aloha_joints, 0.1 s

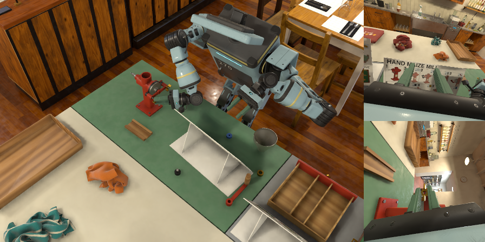R joints 144 -7 -138 99 -116 107 50, 575 -146 188, 67 -74 -11, 17 1 99, 16. L joints 108 72 -47 137 -120 74 54, 504 279 364, 90 -17 -40, -18 -98 1, 49. Torso joints 397. Base. Camera 1407 793 1501, -48 -44 -76, -67 74 0
[1.879, 1.254, -0.819, 2.384, -2.101, 1.290, 0.944, 0.44, 2.518, -0.116, -2.417, 1.725, -2.022, 1.874, 0.867, 0.15, 0.397, 0.000, 0.000, 0.000]

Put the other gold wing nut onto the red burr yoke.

[1.879, 1.254, -0.819, 2.384, -2.101, 1.290, 0.944, 0.44, 2.520, -0.115, -2.416, 1.723, -2.018, 1.875, 0.861, 0.01, 0.397, 0.000, 0.000, 0.000]
